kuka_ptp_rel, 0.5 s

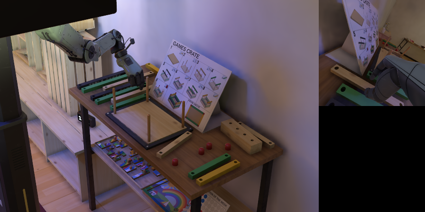R joints -35 40 43 -35 -98 129, 647 228 53, 17 -1 -98, -3 -100 0, 16, tips 20 32 149, 21 80 150, 8 52 90, -13 48 79. Torso joints 745. Base. Camera -605 -1615 1289, 51 68 -52, 80 -60 0

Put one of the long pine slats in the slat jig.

PTP_REL {A1 0.11, A2 -0.34, A3 -1.85, A4 0.30, A5 2.26, A6 1.41}
GRIP(16.1)
